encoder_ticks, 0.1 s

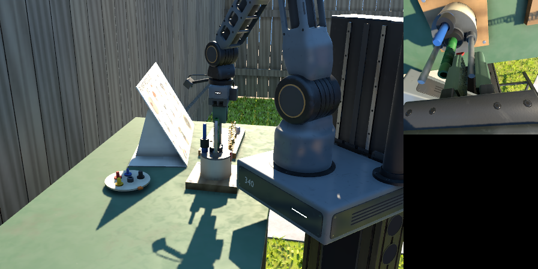R joints 83 5 137 0 37 -40, 98 -300 189, 0 -1 -100, -69 -73 1, 15. Torso joints 565. Base. Camera 759 677 561, -49 -80 -34, -85 52 0
2991,2109,3603,2049,2473,1597,15,565,0,0,2048

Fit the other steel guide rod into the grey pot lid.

2989,2110,3602,2046,2474,1601,20,565,0,0,2048
